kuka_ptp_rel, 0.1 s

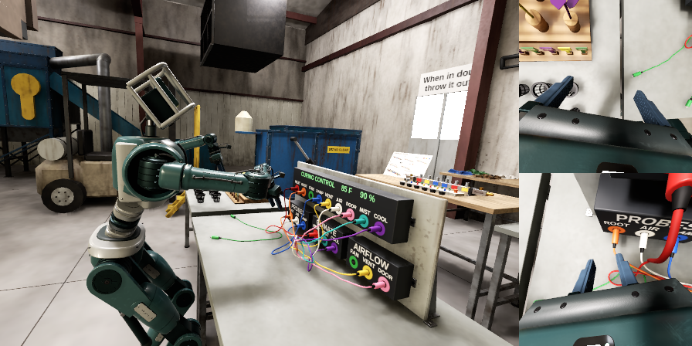R joints 83 13 -87 82 60 -70 51, 584 31 122, 48 19 -86, 36 -93 -1, 38. L joints -29 89 47 121 92 -85 16, 396 386 223, 36 -9 -93, -25 -97 0, 110. Torso joints 336. Base. Camera 77 -1038 469, 35 92 -16, 94 -35 5

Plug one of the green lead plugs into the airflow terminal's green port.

R: PTP_REL {A1 -0.26, A2 2.55, A3 0.76, A4 3.72, A5 2.49, A6 1.32, A7 -6.54}
